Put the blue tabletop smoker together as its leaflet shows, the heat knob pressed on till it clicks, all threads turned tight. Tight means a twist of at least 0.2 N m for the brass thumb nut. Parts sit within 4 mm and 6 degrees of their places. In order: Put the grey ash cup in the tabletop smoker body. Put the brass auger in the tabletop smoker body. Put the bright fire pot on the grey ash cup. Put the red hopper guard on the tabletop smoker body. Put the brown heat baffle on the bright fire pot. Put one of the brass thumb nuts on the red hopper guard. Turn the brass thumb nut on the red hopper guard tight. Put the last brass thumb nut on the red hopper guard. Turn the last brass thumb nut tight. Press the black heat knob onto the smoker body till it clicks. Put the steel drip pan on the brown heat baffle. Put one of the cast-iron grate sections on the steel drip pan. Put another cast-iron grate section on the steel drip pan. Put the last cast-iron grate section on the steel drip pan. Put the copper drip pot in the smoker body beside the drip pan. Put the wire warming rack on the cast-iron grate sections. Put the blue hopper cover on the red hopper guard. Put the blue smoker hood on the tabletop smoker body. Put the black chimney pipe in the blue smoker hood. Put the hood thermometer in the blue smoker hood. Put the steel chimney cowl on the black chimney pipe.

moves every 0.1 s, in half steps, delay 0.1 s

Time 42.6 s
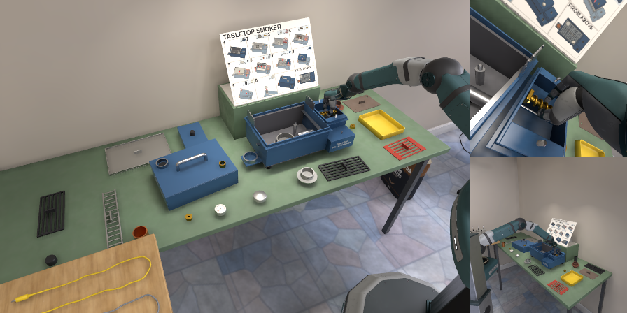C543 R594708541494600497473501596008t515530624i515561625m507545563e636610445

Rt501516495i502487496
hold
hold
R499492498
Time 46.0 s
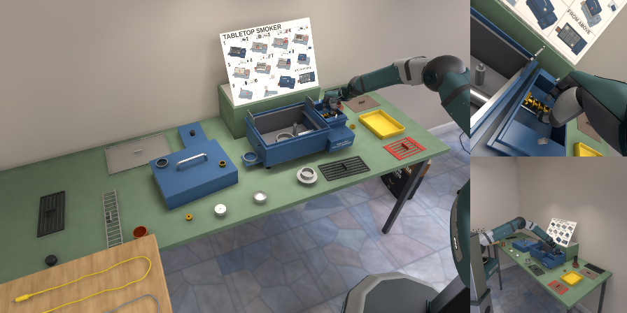C543 R594707540492600503471495596017t515525624i515569625m506544574e637607444

R500442500
R500448500
R500464500
R500484500
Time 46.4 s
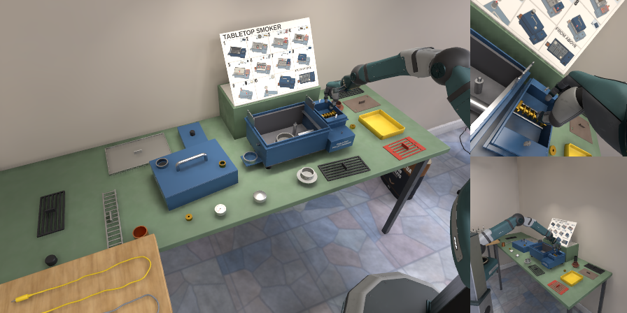C543 R594695540492600503471495596017t515525624i515569625m506544574e638601441

hold
hold
hold
Rt500498501i500502501m500500501
Rt500491502i501511502m499501510
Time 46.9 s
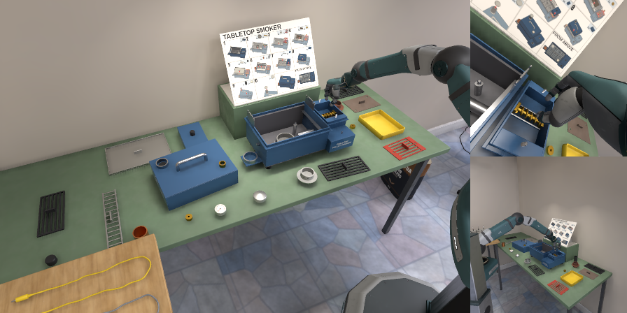C543 R594693540493600503471495596017t515525624i515569625m506544574e638600440

Rt500478502i501522502m498514535
Rt500470499i504529499m499536547
Rt500472497i504523497m499558539
Ri507515497m502545518
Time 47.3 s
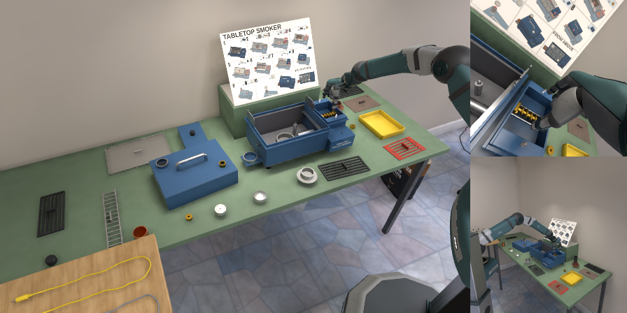C543 R594693540493600503471495596064t515501626i518596627m504564616e638600440

Rm502531503
hold
hold
hold
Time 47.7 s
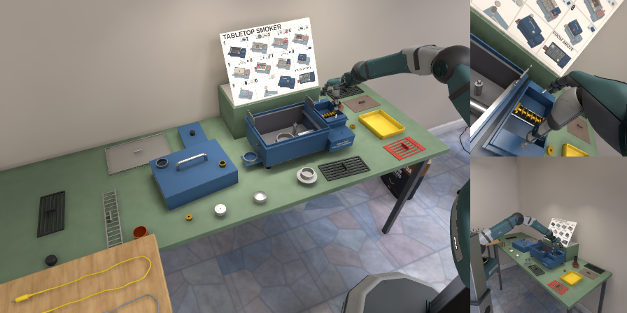C543 R594693540493600503471495596096t515488623i524606624m506606625e638600440

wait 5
R499496496t500502501i500498501m500499500
R490486478500496500500t500517501i500485501m500488500
R482476455499494498500
R473468435499490498500i500488500m500488500
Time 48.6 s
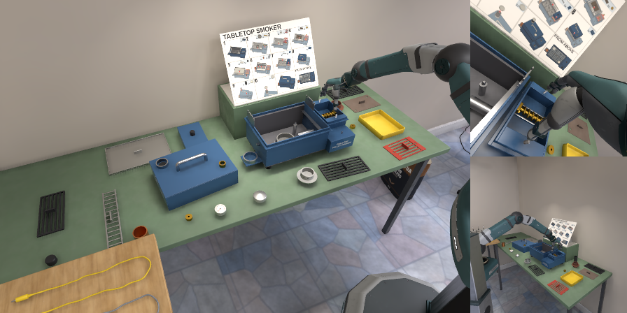C543 R593691537493600503470495595086t515497625i523596626m506600625e638598439

R467468420499488498500t501500500i500502500m500498500
R462476409499486496500t500507500i500496500m500493500
R458488401497484497500t500503500i500499500m500499500
R456502400497482497500t500510500i500495500m500496500
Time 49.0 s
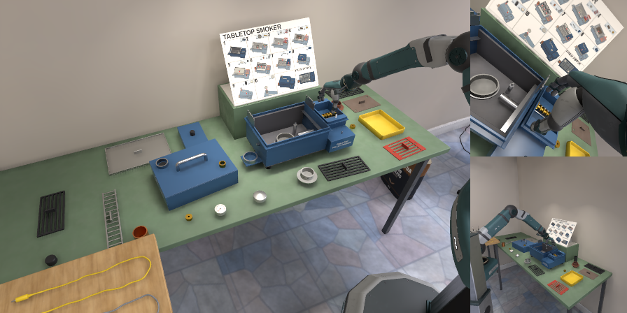C543 R586685520494600502461495592070t515506625i523590626m506591625e637586429

R456512400497482497500t500513500i500494500m500495500
R456518400497482497500t500497500i500499500m500498500
R455520398499480496500m500499500
R454522400499480496500
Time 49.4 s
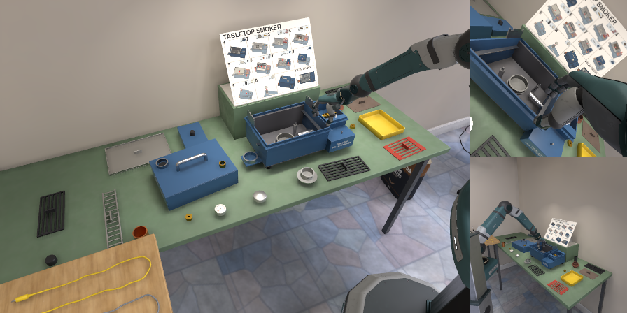C543 R577688498496600501448497586059t515512625i523586626m506587625e634578420

R454522400499480496500
R456526400499480496500
R458534403499480496500
R462554419499482498500
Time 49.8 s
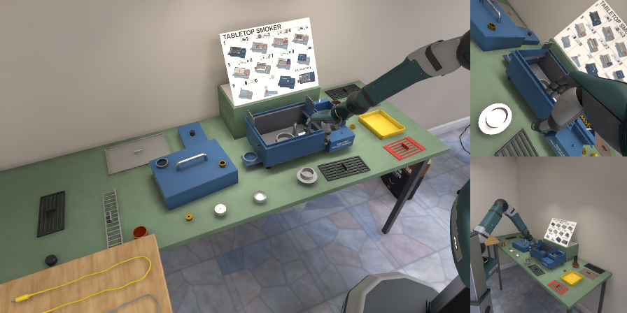C543 R568694475499600501434499575067t515506624i523588626m506588625e628575412

R469576438499486498500
R482586461498492499500
R491582482
R496568493
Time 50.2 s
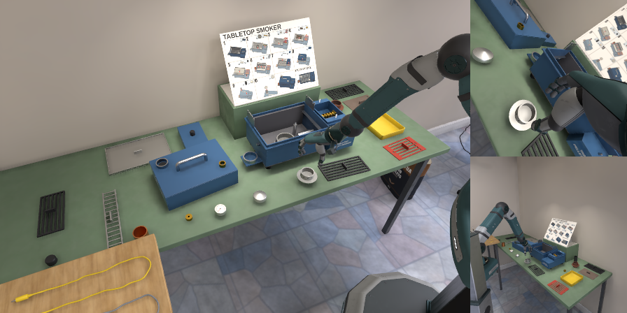C543 R564711466500600500429500571067t515506624i523588626m506588625e620583415

R498550499
R500526500
R500508500
hold
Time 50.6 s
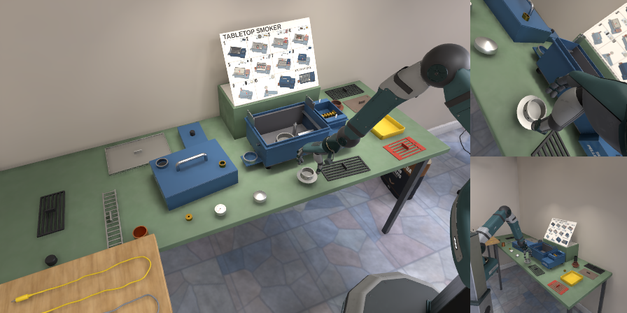C543 R564718465500600500429500571067t515506624i523588626m506588625e617588418

hold
R498510501
R498524501502498499500
R498532501
R500532500
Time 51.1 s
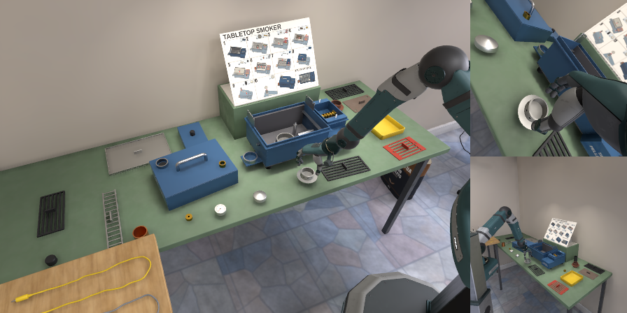C543 R563720465500600500429500570067t515506624i523588626m506588625e616590419

R500524500
R500518500
R500510500
hold
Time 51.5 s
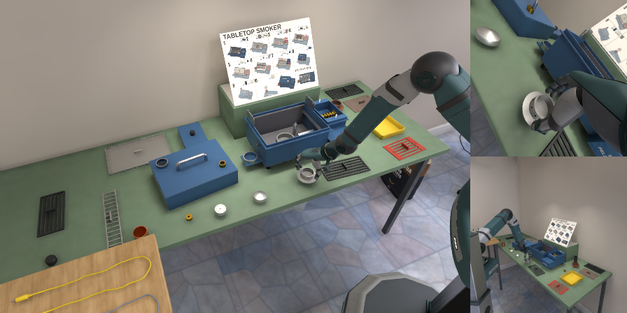C543 R563726466500600500428500570067t515506624i523588626m506588625e614594421

hold
hold
Rt500505500i500496500m500495500
hold
Rt500505500m500495500
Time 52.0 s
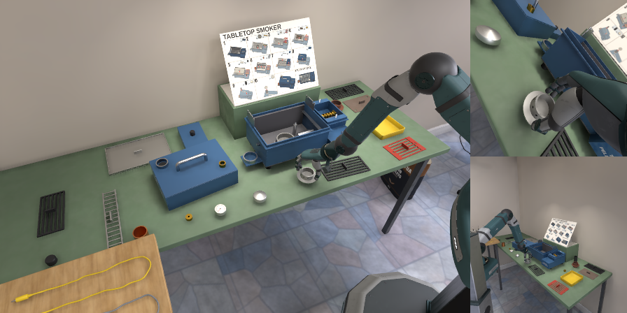C543 R563726465500600500429500570066t515506624i523587626m506587625e614595421

Rt500505500i500496500m500495500
Rt500504500i500496500m500495500
Rt500504500i500496500m500495500
Rt500504500i500496500m500495500
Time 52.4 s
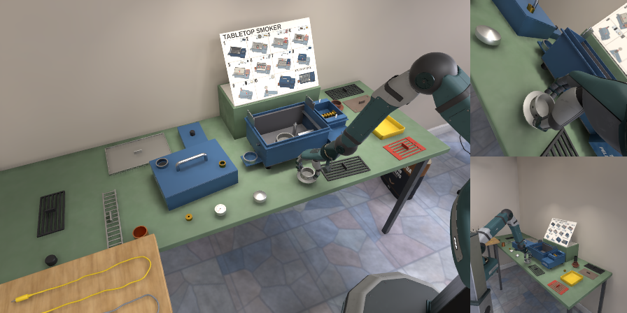C543 R563726465500600500429500570052t515513624i523581626m506579625e614595421

Rt500499500i500495500m500499500
Ri500495500
Rt499500500i500499500m500499500
Rt501514498i500496499m500493498
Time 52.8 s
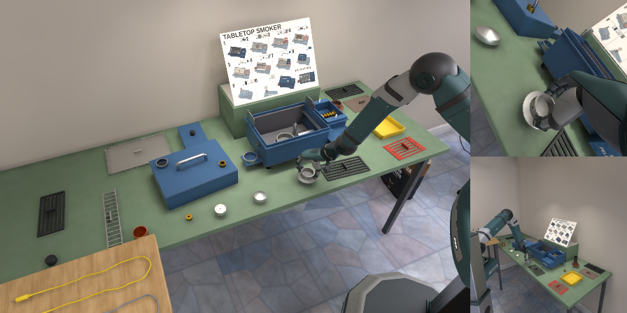C543 R563726466500600500429500570051t515512624i524577626m506578626e614595421

Rt502526496i499490498m500488497
Rt503534492i499485497m500484495
Rt502532492
R500486500t502532492i498484497m499483495
R500462500
R500434500
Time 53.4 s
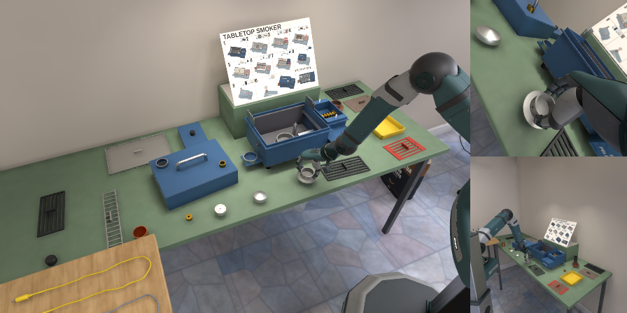C543 R563726465500600500429500570046t515516624i524577625m506577625e614594421

R500414500
R500404500
R500398500
R496398509500502500500
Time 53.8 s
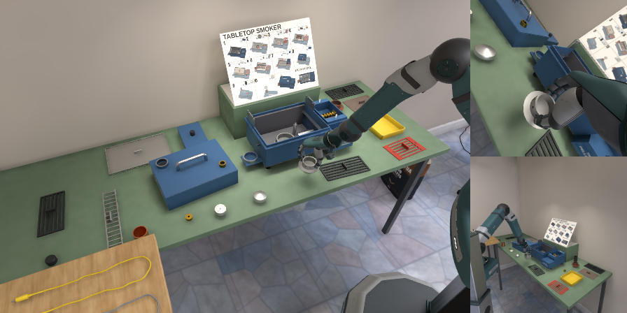C543 R563709466500600501429499570046t515516624i523577625m505576625e621582414

R490402525
R482422550500504500500
R474456575498508501500
R468482593498508501500
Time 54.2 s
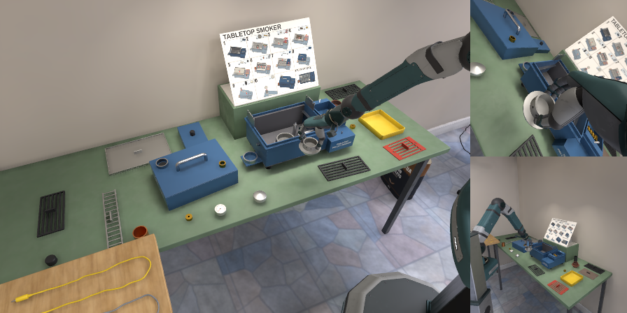C543 R561689471500600501430499571046t515516624i523576625m505576625e628574409

R468494599500508500500
R468498599502506499500
R468500599502506499500
R468508599501506502500
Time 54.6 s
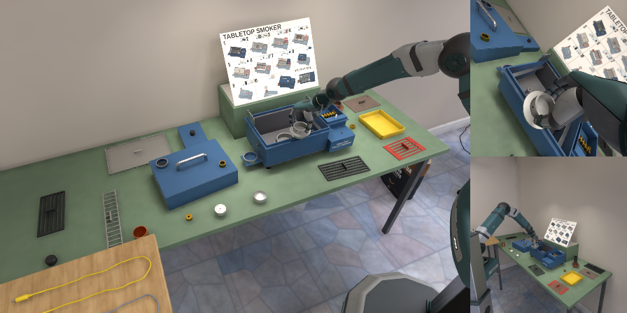C543 R554686491500600500434501575046t515516624i523576625m505576625e623583418

R469524595501506502500
R475546579502504501500
R482570552502502501500
R491580527
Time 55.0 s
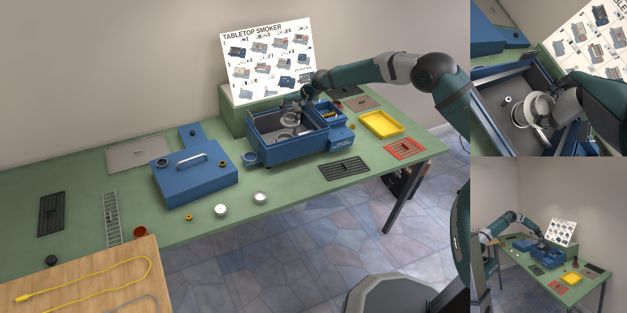C543 R547692511501600499437501578046t515516624i523576625m505576625e618600429

R497574511
R501558502
R502538499
R502522499
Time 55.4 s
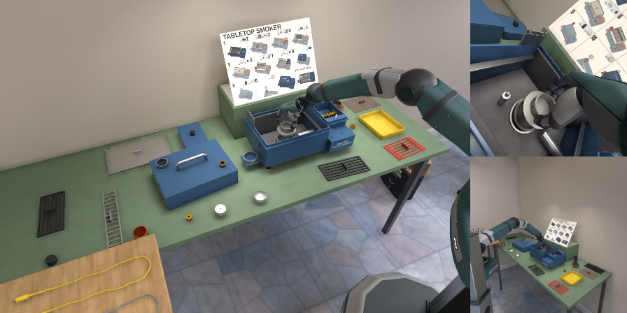C543 R546707515500600500438500578046t515516624i523576625m505576625e615612433

hold
R500502500
hold
hold
R500502500
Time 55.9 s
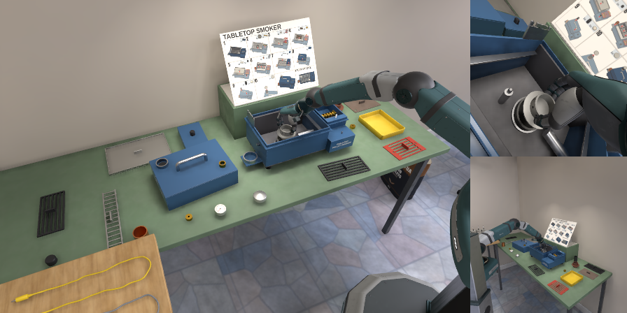C543 R546710515500600500438500578046t515516624i523576625m505576625e615614434

R499506498
R498508499498500501500
R498510501
R500510500
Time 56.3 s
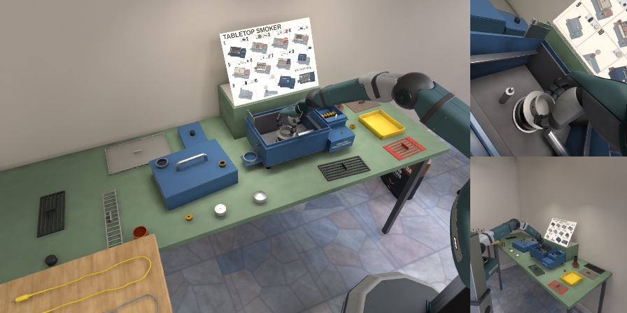C543 R546712514500600500438500578046t515516624i523576625m505576625e614616434

R500510500500500500500
R500510500
R500510500
R500510500
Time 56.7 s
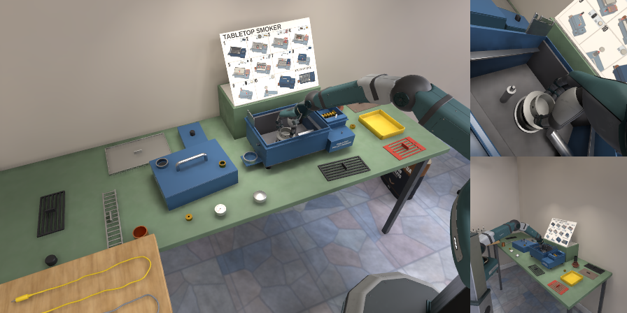C543 R546714514500600500438501578046t515516624i523576625m505576625e614617435

R500508500
R500510500
R500510500
R500510500
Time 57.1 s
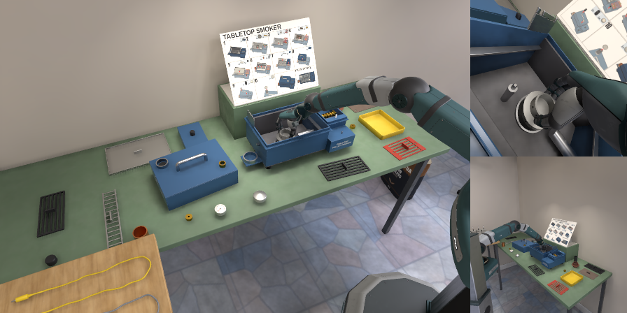C543 R546716515500600500438500578046t515515624i523576625m505576625e614619435

hold
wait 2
R500500500t500522496i499489499m501489498
Rt500505500i500497500m500497500
Rt500498500i500502500m500501500
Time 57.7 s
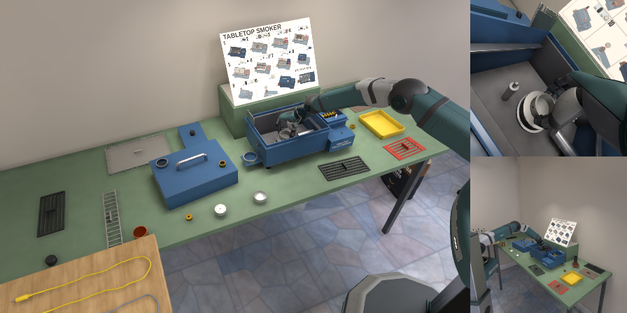C543 R546717515500600500438500578046t515515624i524577626m506577625e614620435

Rt500497500i500504500m499503500
Rt500494500i500507500m500507500
Rt500493500i500509500m500509500
Rt500495500i500505500m501506500
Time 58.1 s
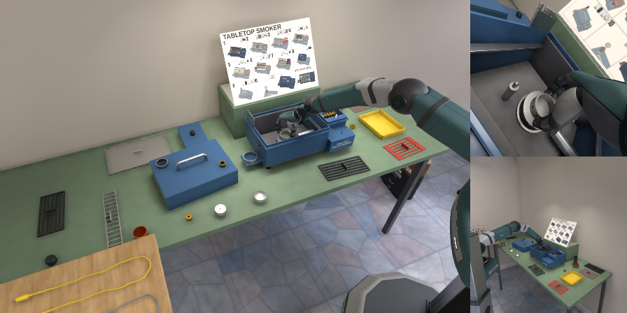C543 R546718515500600500438500578057t515510625i524582626m505582626e614620435

Rt500499500
Rm501500500
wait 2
R500488500
R500476500
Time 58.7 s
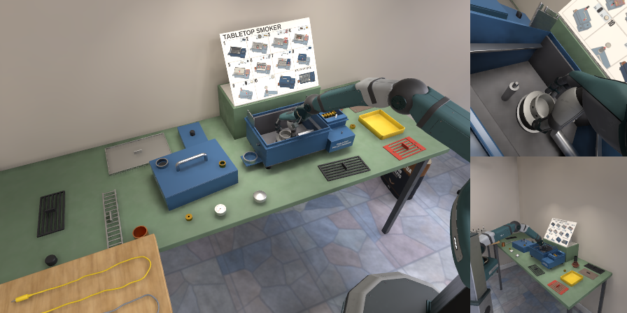C543 R546718515500600500438500578063t515508625i524586626m506586626e614620435

R502468499
R502472499
R500482500
hold
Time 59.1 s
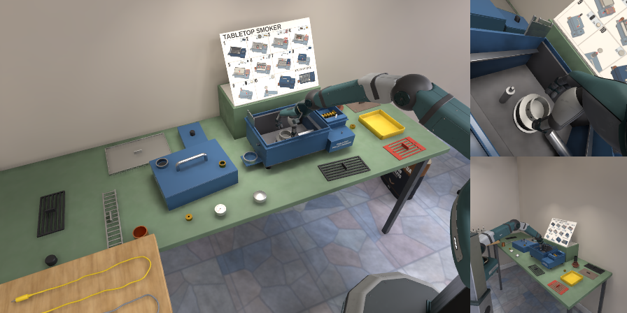C543 R546712515500600500438500578063t515508625i524586626m506586626e614616434

hold
hold
Rt514513500i497487500m498488500
Rt514518501i499493502m497493503
Rt513526497i500489501m498485497
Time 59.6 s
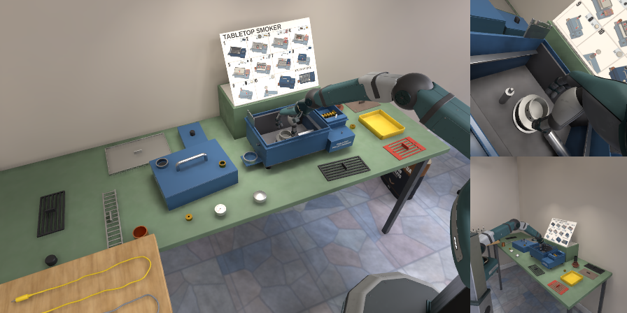C543 R546711514500600500438500578059t517510625i523583626m506584626e614615434

Rt510527494i501488500m499485496
Rt508527491i500486498m500485495
Rt506524491i499486498m500486494
Rt504521491i499487497m501487494
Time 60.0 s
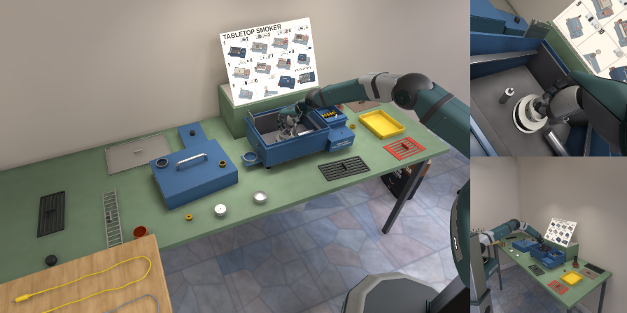C543 R546711514500600500438500578010t534541620i523568626m504565623e614615434

Rt503515493i499489497m501488494
Ri499488496m501489495
Rt502504498m500490496
Rm500491496
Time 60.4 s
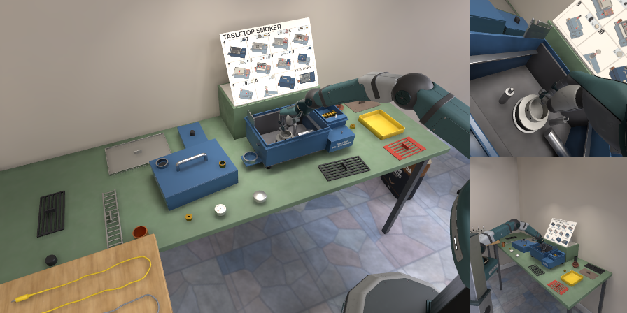C543 R546711514500600500438500578000t538562612i521553623m505550616e614615434

Rt502501499
R500496500
R506474500498500499500
R518452499497500497500t502500499
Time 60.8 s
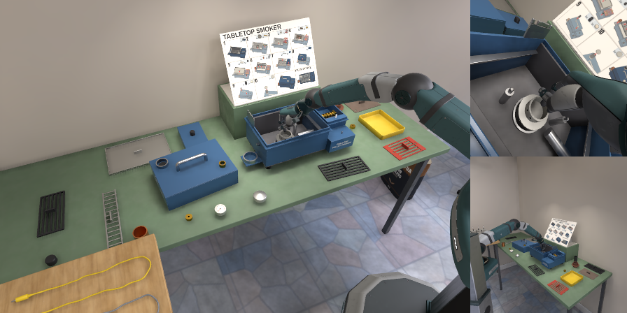C543 R546711514500600500438500578000t540563611i521548621m505541612e614615434

R545444499497502495500
R571450496496504491500
R588458498493504489500t502500500
R598464497491504488500
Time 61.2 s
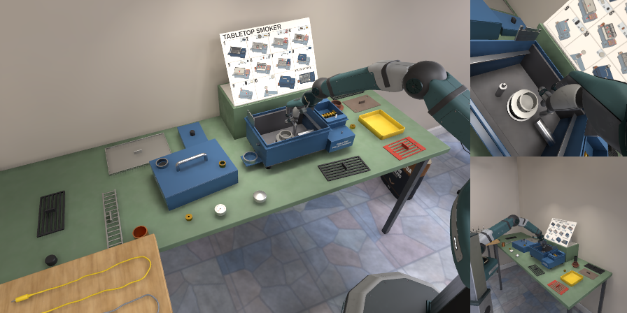C543 R555700514504600497439505579000t542563610i521548621m505541612e619604433

R602468496490504486500t502500500
R605470498490504486500
R605472500489506488500t502500499
R605472500489506488500
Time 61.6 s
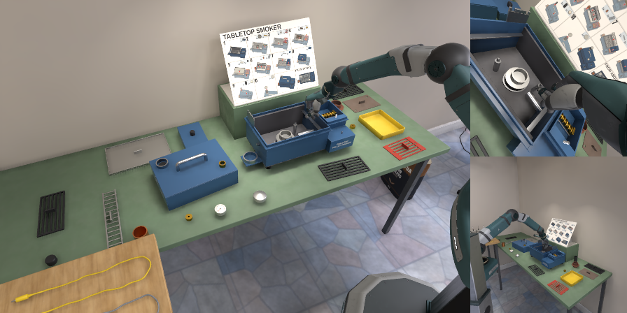C543 R577693513513599491442515580000t544563610i521548621m505541612e629593431

R607478499489506488500t502500499
R609486499487506489500
R609500499487506489500
R609512499487508491500
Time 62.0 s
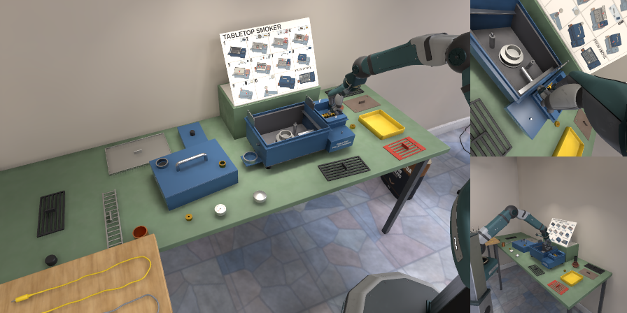C543 R599688512520596482448525581000t546563609i521548621m505541612e638586430

R607524499487508491500
R605530500488508493500
R605534500486508493500
R605534498486508493500
